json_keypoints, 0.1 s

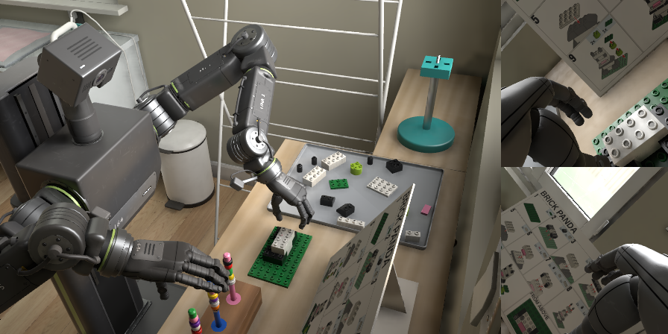R 470 -281 286, 31 14 -94, 85 40 34, 81, tips 13 -10 103, 18 89 104, 3 90 105, -11 90 102, -24 88 86. L 483 92 77, 2 -1 -100, -100 4 -2, 43, tips 13 -11 104, 20 -67 105, 6 -66 105, -9 -34 51, -19 -33 47. Base. Camera 771 -652 854, -36 70 -61, 91 40 -8
{"right": {"points": [433.0, -298.7, 398.6, 427.4, -301.3, 268.6, 513.1, -261.4, 303.1], "thumb": [12.5, -10.4, 103.3], "index": [17.7, 89.0, 104.3], "middle": [3.3, 89.6, 105.3], "ring": [-10.5, 89.9, 102.2], "little": [-23.7, 87.8, 85.8]}, "left": {"points": [480.1, 92.9, 196.9, 451.7, 93.5, 76.1, 514.3, 90.9, 77.7], "thumb": [12.8, -11.1, 104.4], "index": [19.9, -66.6, 105.1], "middle": [5.9, -66.1, 105.1], "ring": [-8.7, -34.1, 51.3], "little": [-18.6, -33.1, 47.0]}, "base": [0.0, 0.0, 0.000]}

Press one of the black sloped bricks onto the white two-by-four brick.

{"right": {"points": [433.2, -298.2, 398.5, 427.5, -300.8, 268.6, 513.2, -260.9, 302.9]}, "left": {"points": [494.4, 156.0, 201.3, 468.2, 156.7, 80.1, 530.7, 155.7, 82.7], "thumb": [12.9, -11.0, 104.6], "index": [20.1, -67.5, 105.1], "middle": [6.3, -66.3, 105.1], "ring": [-8.9, -33.8, 51.9], "little": [-17.6, -33.1, 48.0]}, "base": [-0.2, 0.1, 0.000]}
